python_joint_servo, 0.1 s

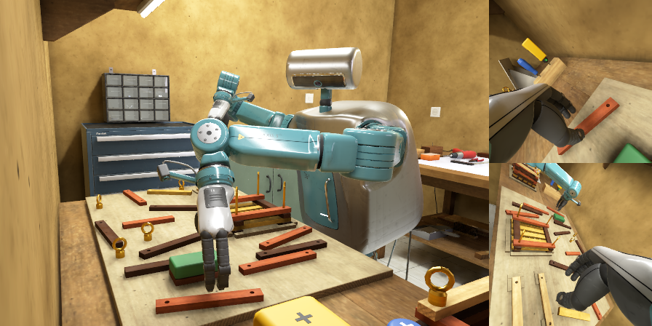R joints 130 61 -78 128 103 -73 27, 448 -159 198, 0 0 -100, 69 72 0, 35, tips 15 22 124, 21 72 125, 4 72 125. L joints 112 48 -91 73 56 -103 102, 645 452 66, 0 0 -100, -13 -99 0, 34, tips 15 -23 124, 21 -72 126, 4 -71 125. Torso joints 132. Base. Camera 788 960 338, -35 -92 -18, -93 36 1
right.servo_j([2.277, 1.059, -1.368, 2.236, 1.795, -1.278, 0.464])
right.gripper.move(0.035)
right.move_thumb(0.015, 0.022, 0.124)
right.move_index(0.021, 0.072, 0.125)
right.move_middle(0.004, 0.072, 0.125)
left.servo_j([1.958, 0.830, -1.584, 1.274, 0.975, -1.803, 1.788])
left.gripper.move(0.034)
left.move_thumb(0.015, -0.023, 0.124)
left.move_index(0.021, -0.072, 0.126)
left.move_middle(0.004, -0.071, 0.125)
torso.move(0.132)
base.move(0.000, 0.000, 0.000)

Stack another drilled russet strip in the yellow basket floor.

right.servo_j([2.276, 1.057, -1.370, 2.235, 1.793, -1.278, 0.464])
left.servo_j([1.935, 0.830, -1.597, 1.277, 0.974, -1.778, 1.808])
